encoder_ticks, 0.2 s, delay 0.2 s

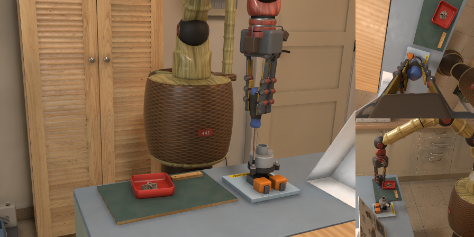R joints 7 26 23 74 0 57 61, 698 -80 238, 1 -1 -100, -92 -39 -1, 32. Torso joints 257. Base. Camera 1520 -568 445, -91 32 -26, 32 95 2
2125,2341,2311,2885,2045,2693,2738,32,257,0,0,2048

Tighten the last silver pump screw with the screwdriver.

2123,2341,2314,2887,2038,2692,3320,21,257,0,0,2048
